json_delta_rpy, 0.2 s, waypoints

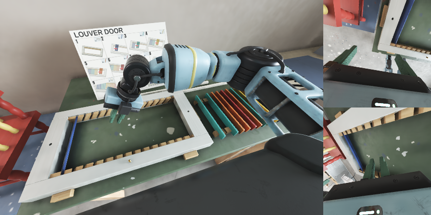R 462 82 920, -5 55 -83, 0 -84 -55, 16. L 341 351 1028, 0 0 -100, 0 -100 0, 110. Base. Camera 204 -21 1257, 61 -18 -77, -28 -96 0

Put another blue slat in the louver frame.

{"right": {"position": {"x": -3.5, "y": -65.6, "z": 0.7}, "rotation": {"roll": -3.6, "pitch": 0.1, "yaw": 0.0}}, "left": {"position": {"x": 0.0, "y": 0.1, "z": 0.5}}, "base": {"forward": 0.0, "left": -0.2, "turn_left": 0.0}}
